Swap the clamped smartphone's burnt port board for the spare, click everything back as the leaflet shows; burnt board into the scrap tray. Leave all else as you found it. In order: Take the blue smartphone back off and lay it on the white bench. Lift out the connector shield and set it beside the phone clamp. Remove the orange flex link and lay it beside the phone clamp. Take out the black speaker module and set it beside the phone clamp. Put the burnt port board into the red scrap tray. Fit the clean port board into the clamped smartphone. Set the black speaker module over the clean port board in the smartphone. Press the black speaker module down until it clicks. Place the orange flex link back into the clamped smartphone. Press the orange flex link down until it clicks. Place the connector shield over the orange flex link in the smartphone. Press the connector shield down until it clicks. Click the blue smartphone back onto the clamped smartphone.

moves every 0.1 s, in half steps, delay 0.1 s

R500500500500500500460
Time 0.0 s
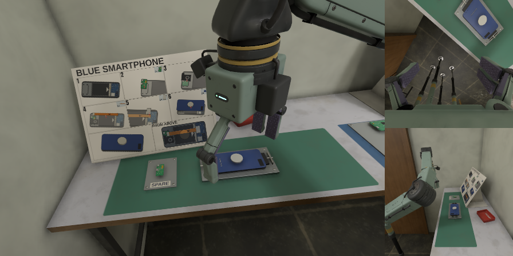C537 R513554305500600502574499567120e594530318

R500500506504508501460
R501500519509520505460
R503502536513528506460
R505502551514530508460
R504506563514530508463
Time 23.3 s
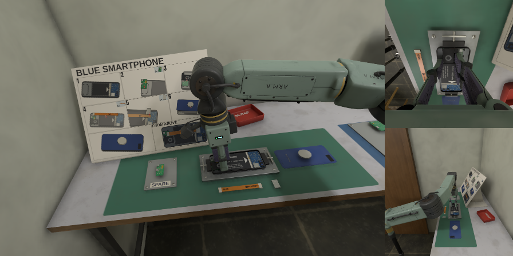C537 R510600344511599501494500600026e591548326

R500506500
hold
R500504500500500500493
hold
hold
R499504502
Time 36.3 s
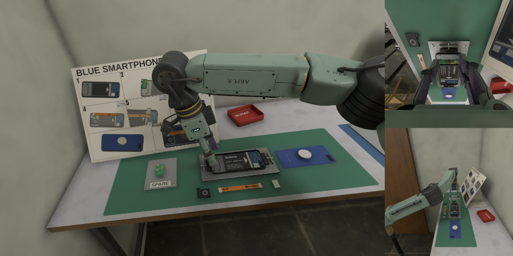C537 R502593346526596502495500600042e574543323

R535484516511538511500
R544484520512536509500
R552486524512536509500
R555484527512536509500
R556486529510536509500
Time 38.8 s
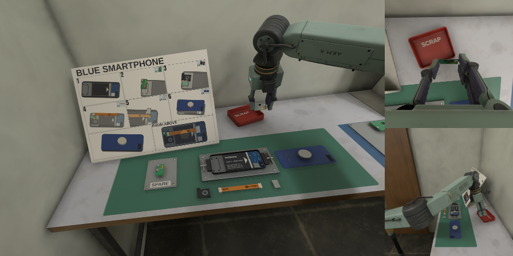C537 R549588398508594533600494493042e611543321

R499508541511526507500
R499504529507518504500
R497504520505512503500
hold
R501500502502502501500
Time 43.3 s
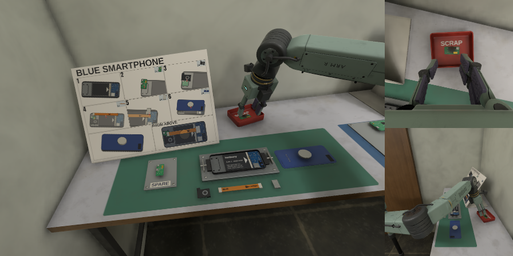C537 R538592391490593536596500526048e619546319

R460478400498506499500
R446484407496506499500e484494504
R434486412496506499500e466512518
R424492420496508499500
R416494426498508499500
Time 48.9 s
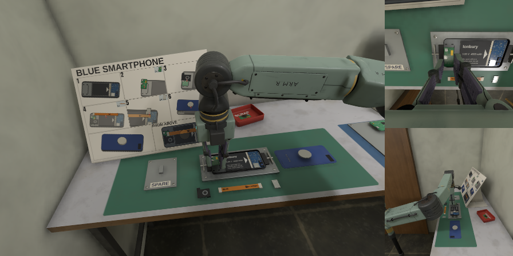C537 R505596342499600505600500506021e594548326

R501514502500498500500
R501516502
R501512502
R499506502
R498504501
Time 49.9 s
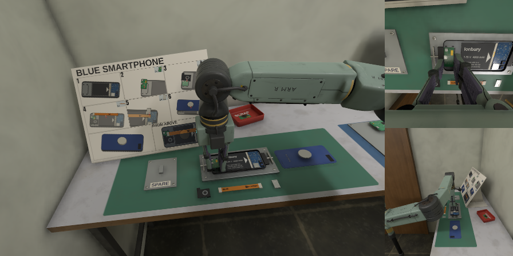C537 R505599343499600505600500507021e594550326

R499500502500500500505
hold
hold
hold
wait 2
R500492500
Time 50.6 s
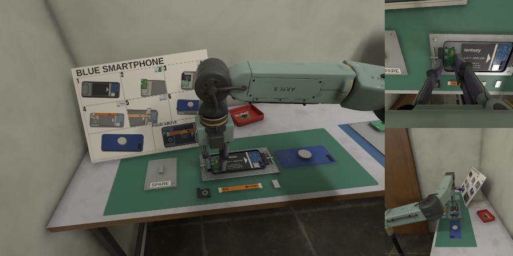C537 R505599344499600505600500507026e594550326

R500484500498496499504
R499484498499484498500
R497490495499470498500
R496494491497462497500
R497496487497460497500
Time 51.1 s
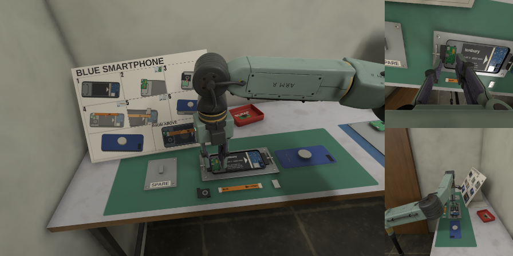C537 R504596342500600504597499525030e593549326

R496496484497460495500
R494496484497462495500
R494496484497460497500
R494498482497460497500
R494498482497460497500
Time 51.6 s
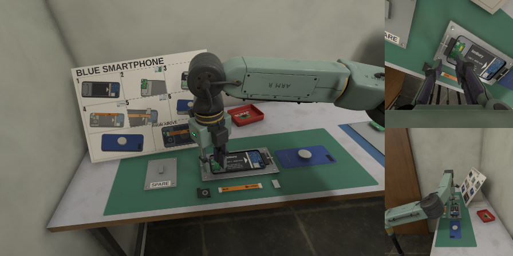C537 R503596338502600501582497557030e590550326

R494498482497460497500
R494500484497462497500
R494502484497462495500e488496499
R493502481497460495500e489484495
R494502482497460497500e491486495
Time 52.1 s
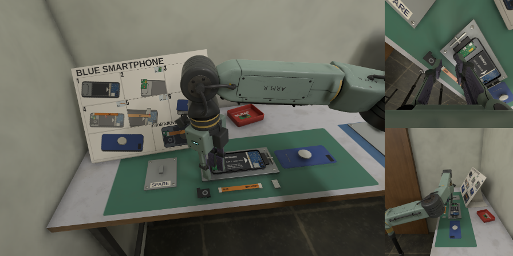C537 R501596334506600500557497582030e587549326

R494502482497460497500
R496504484497462497500
R494506484497462497500
R494506482497462497500
R494506482497460497500
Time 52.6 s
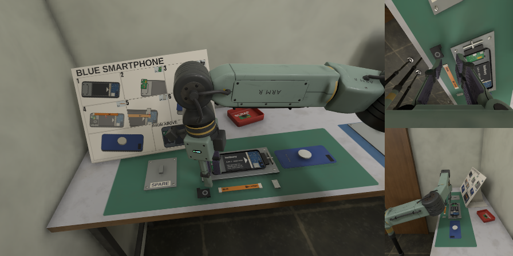C537 R500597329508600500525498597030e584550326

R494506484497462497500
R494506484499464498500e488490497
R495506486499470498500e493478494
R498504491499480498500e495480495
R499504496499488498500
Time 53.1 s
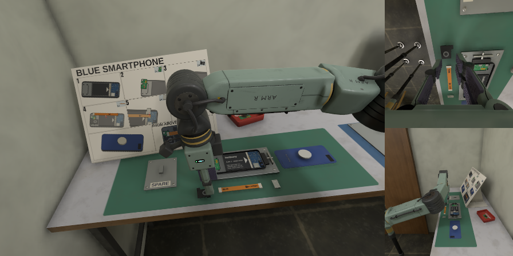C537 R499598326511599501497500600030e582547325

R499502498500494500500
hold
R500498500500500500500
hold
R500502500
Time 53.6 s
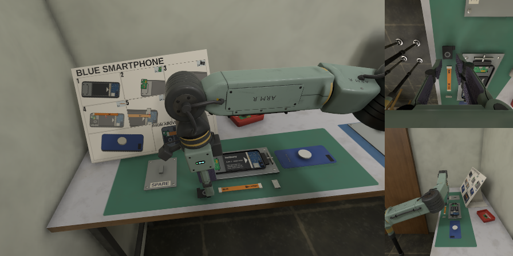C537 R499598325511599501494500600030e582547325

R499512496
R500522494500498500500
R499522496
R500516500
R499510502
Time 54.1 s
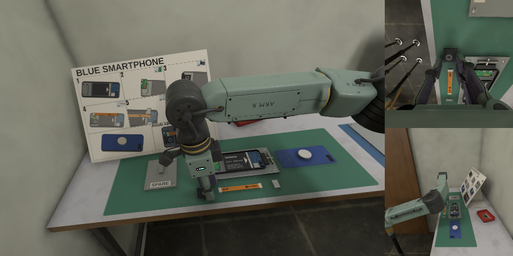C537 R499602325511599501493500600030e582549326

R500506500
hold
hold
R500500500500500500490
hold
hold
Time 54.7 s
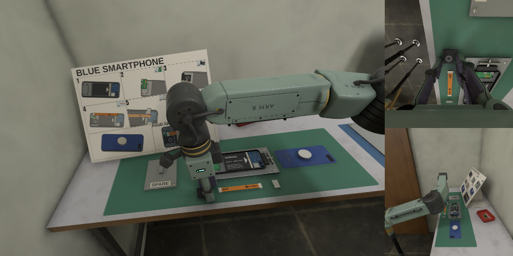C537 R499603325511599501493500600029e582550326

hold
hold
R500498500
R500494500500500500496
R500488500
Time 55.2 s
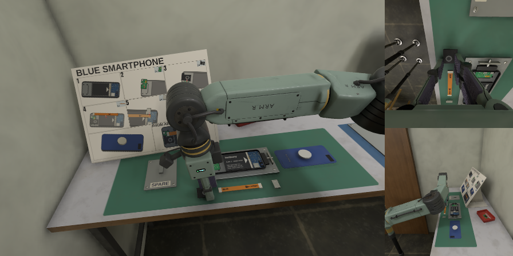C537 R499603325511599501493500600023e582549326

R503482505
R514474524
R528470549
R541480571500502500500
R547494581
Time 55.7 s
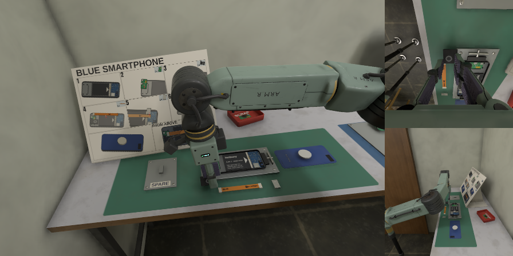C537 R504597333511599501493500600023e586547326

R540504569
R528506549
R514504524
hold
R500500500500500500500
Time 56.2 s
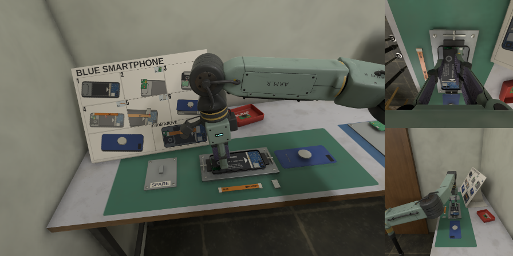C537 R510597344511599501494500600023e591548326

hold
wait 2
R500506500
R500510500500502500500
R500512500
R498508499
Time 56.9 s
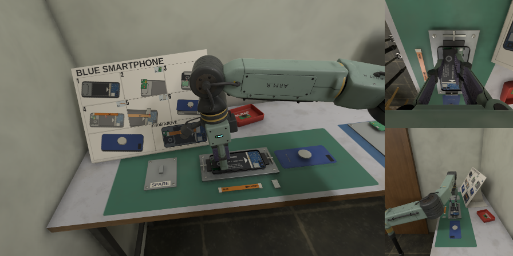C537 R510599344511599500495500600023e591549326

R498506499
hold
R500502500
R500500500500500500510
R500500500500500500505
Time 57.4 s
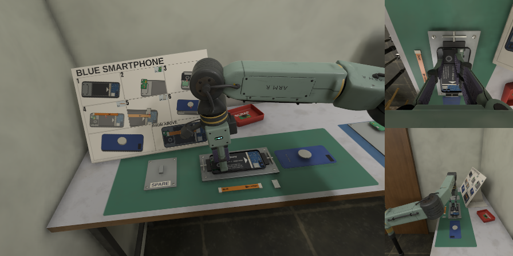C537 R510600344511599500495500600024e591550326

hold
hold
hold
R501494498
R501488498
R501486498
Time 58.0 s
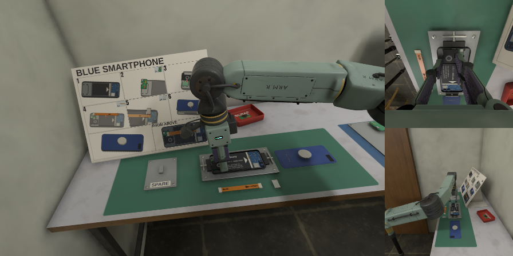C537 R510599344511599500495500600028e591549326

R501488498
R503494490
R507496483
R507502481500498500500
R506504485
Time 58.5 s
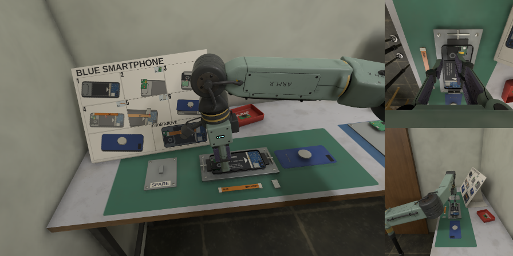C537 R511597341511599501494500600028e592548326

R503508490
R501510496
R500514500
R499514502
R500514500
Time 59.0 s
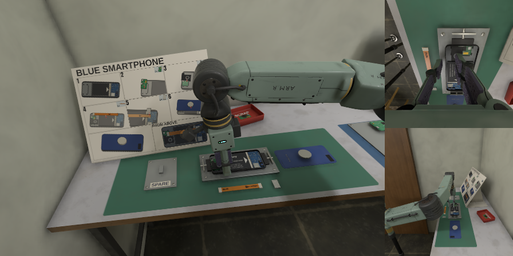C537 R511599340511599501494500600028e593549326

R500518500
hold
R500514500
R501506498
R501498498
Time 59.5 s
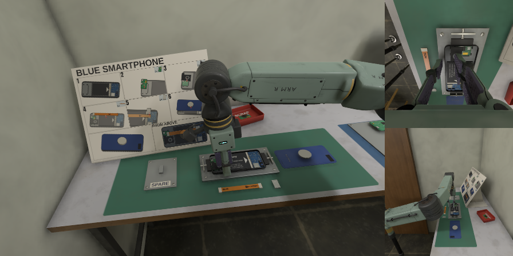C537 R511599340510599502494499600028e594549326

R500490500
R500484500
hold
hold
hold
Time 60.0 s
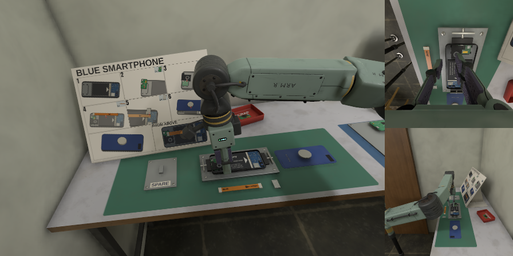C537 R511597340511599501494500600028e593548326

R524492486499500512493
R552486468500500525500
R578494455499500529500
R584510448498500524500e633538473
R570518456498500516500e606540474
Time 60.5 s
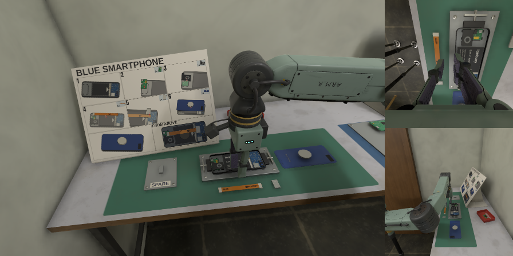C537 R525597332494600500494499600021e617552322

R548516469497500510500
R525510484
R510504494498500501500
R500500500
hold
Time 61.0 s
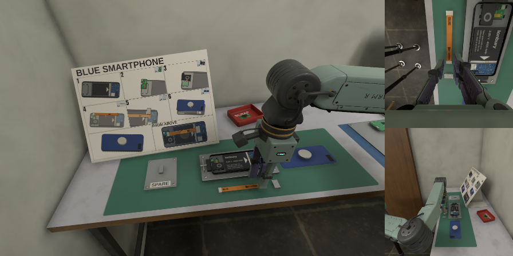C537 R531599328489599499494500600021e626556319

hold
hold
R502512501
R502522501
R502522501
R500516500
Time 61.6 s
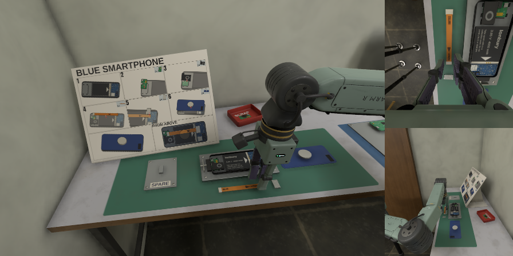C537 R531602328489599499493500600021e626558319

R500510500
R500506500
hold
R500502500500500500489
hold
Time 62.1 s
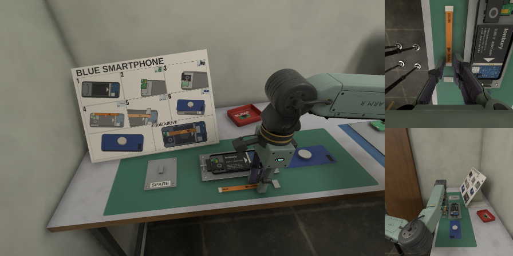C537 R531603328489599499494500600020e627558320

hold
hold
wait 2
R498500499500500500497
R498498499
R500496500500500500497
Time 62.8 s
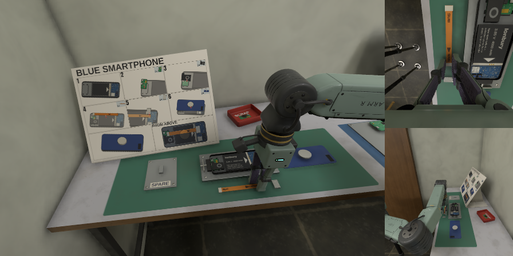C537 R531603328489599499494500600013e626558320

R502488501500500500497
R500482506
R501474529
R499470558
R501478583
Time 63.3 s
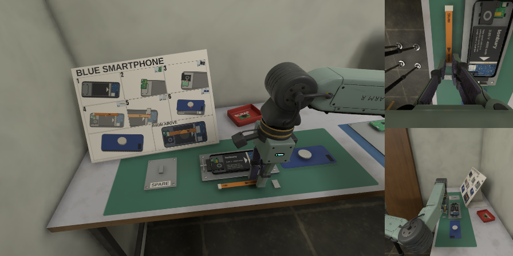C537 R531599331489599499493500600013e625556320

R500494593
R501504581
R502506556
R501504529
hold
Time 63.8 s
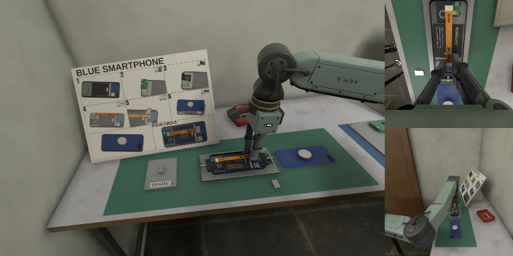C537 R531598350489599498493501600013e621557322

hold
hold
R501504498502502501500
R501508498
R501510498
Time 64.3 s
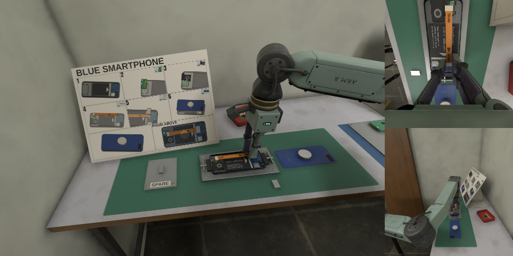C537 R531598351489599500494500600013e622557322

R500508500
hold
R500502500
hold
R500502500500500500505
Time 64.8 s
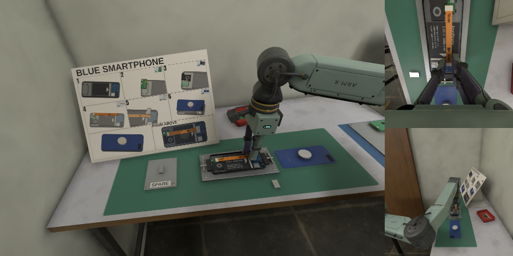C537 R531600350489599500494500600013e622558322

hold
hold
hold
R500498500
R500494500
R500488500
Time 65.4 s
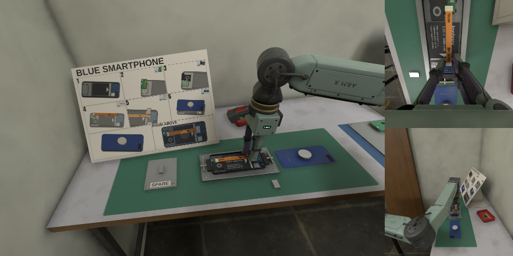C537 R531600351489599500494500600018e622557322

R498488499
R494490498
R477494494
R457496489
R438500484
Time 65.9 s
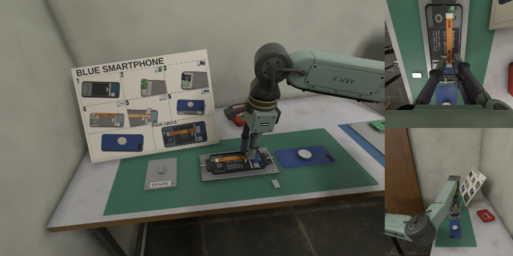C537 R527597349489599500494500600018e618556323

R430502481
R442502485
R460504487
R481506495
R492510498
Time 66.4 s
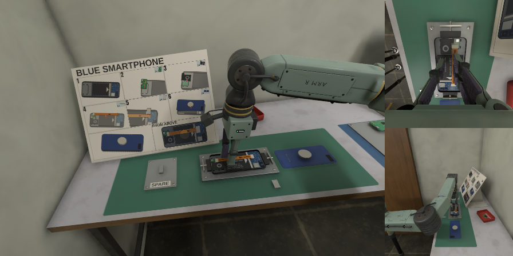C537 R515598346489599500494500600018e607555325

R500512500
R500514500
R502514501
R500516500
R502516501
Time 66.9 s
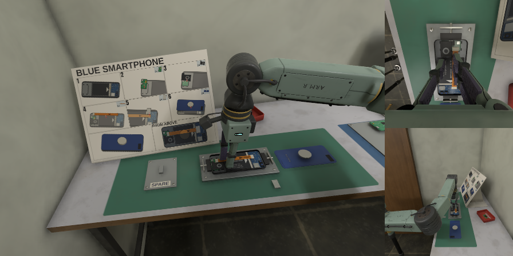C537 R514600346489599501494499600018e608555326

R500514500
R500506500
R500498500
R502490501
R502484501
hold
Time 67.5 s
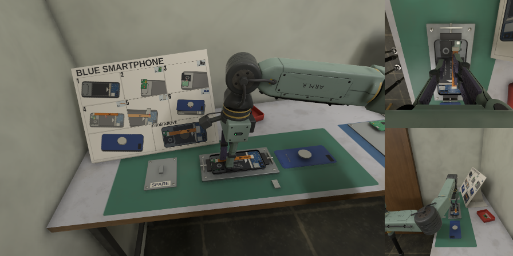C537 R514598346489599500494499600018e607555325

hold
hold
R513492491500498500513
R528486481
R548486469e547502488
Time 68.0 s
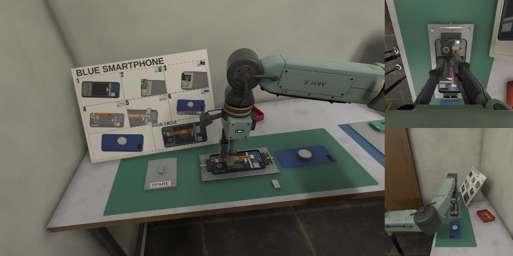C537 R516597345489599500494500600021e610554324

R562492461
R575500452
R580508449499500498500
R573514451
R562516461
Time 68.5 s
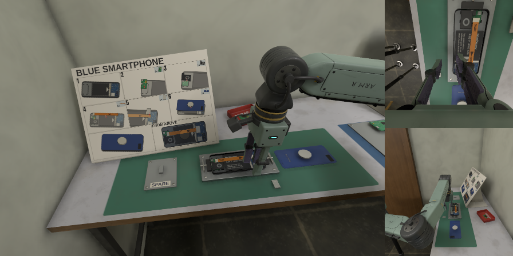C537 R533596334489599500493499600031e629556318

R545514471
R527510482
R513506491
hold
hold
